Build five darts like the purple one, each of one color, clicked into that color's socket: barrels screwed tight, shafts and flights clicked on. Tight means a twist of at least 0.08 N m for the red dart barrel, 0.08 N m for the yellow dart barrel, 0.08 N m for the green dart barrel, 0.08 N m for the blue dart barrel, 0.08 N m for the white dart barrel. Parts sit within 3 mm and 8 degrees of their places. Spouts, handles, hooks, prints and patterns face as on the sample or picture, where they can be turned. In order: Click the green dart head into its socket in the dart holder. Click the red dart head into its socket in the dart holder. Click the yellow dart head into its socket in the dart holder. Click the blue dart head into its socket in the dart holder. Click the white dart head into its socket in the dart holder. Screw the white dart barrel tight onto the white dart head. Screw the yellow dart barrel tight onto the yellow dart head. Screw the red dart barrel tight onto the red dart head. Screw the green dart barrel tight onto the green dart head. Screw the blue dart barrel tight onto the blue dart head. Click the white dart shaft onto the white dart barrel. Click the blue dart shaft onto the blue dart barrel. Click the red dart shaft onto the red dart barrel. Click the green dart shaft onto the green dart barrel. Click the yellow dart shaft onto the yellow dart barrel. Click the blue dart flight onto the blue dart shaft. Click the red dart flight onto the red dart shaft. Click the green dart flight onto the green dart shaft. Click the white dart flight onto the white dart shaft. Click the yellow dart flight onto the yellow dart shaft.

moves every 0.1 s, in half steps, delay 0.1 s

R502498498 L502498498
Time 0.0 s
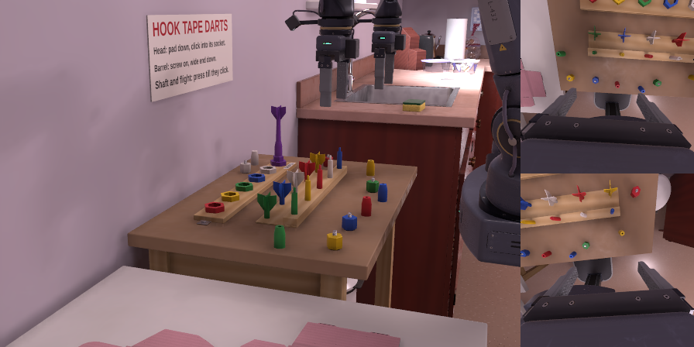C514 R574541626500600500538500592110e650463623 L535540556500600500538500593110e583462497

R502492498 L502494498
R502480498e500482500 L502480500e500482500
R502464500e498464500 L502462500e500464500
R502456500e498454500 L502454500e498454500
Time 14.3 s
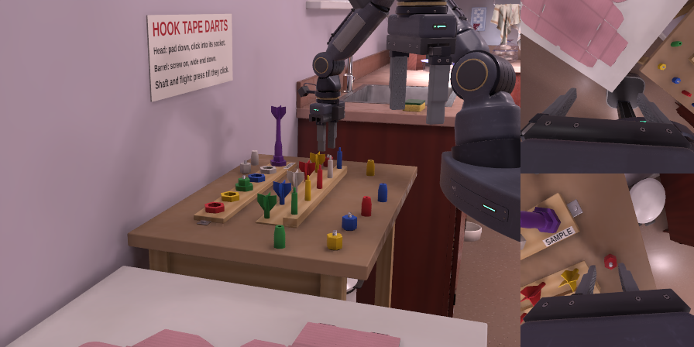C514 R546590668500600500564500577040e587473636 L549530453500600500483500598110e625453459

hold
hold
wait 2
R501496496
hold
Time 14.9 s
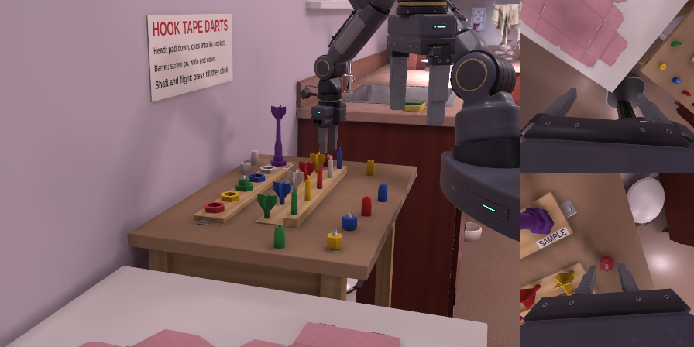C514 R546591669500600500564500577040e586473636 L549530453500600500483500599110e625453459

hold
hold
R502512500
R502526500
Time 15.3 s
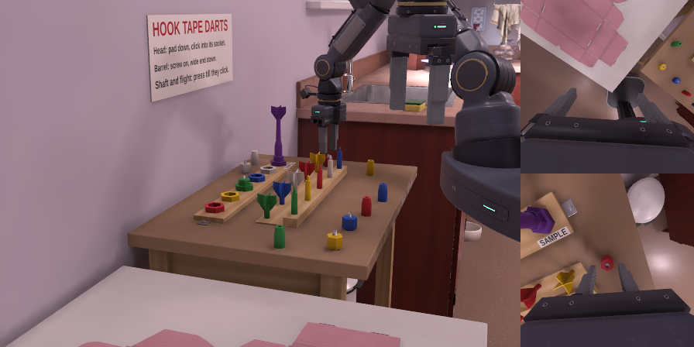C514 R546591669500600500564500577040e586474637 L549530453500600500483500598110e625453459

R502530500
R502526498500500500460
R504516497
R502508500
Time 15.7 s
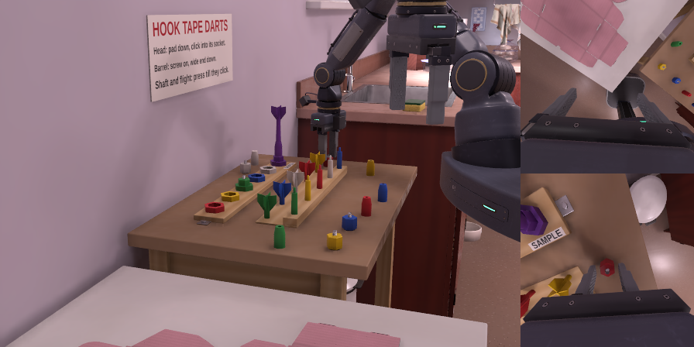C514 R546597668500600500564500577040e584477638 L549530453500600500483500598110e625453459

hold
hold
hold
hold
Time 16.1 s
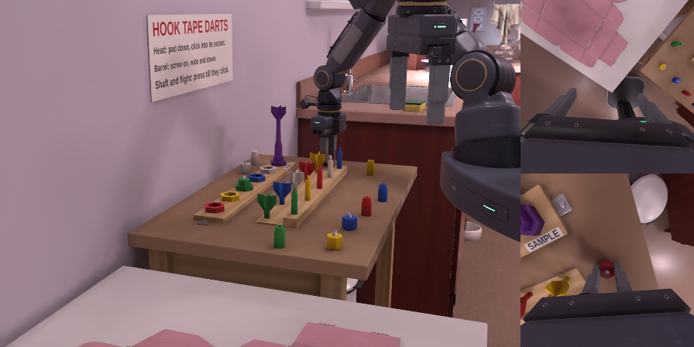C514 R546598669500600500564500577025e583477639 L549530453500600500483500598110e625453459

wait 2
R501480496
R496458490
R483428470500498500500
R467408447500494500500
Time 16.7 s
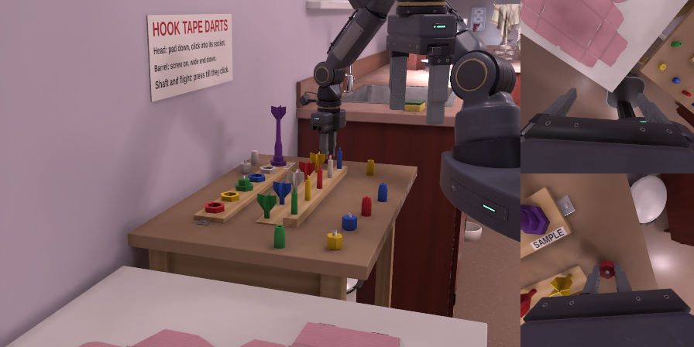C514 R545592667500600500564500577025e586472635 L549530453500600500483500598110e625453459

R451418423500492500500
R438442407500492500500
R433472399500492500500e482492475
R433490397500490500500
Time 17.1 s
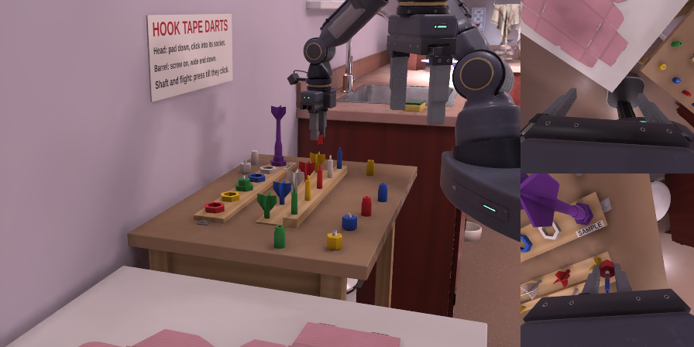C514 R534577650500600500560500580025e586466626 L549530453500600500483500598110e625452459

R433502399500490500500
R433504397498490500500
R433504399498492500500
R433506399500492502500
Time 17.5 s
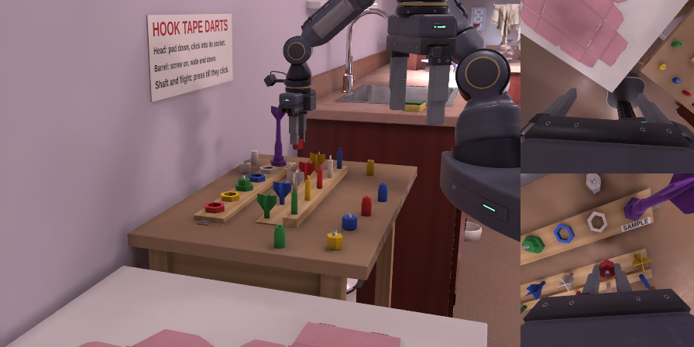C514 R519578629501600500554500584025e576469621 L549530453500600500483500598110e625452459

R433510397500492502500
R433510399500492500500
R433512397500490500500
R435512399500490502500
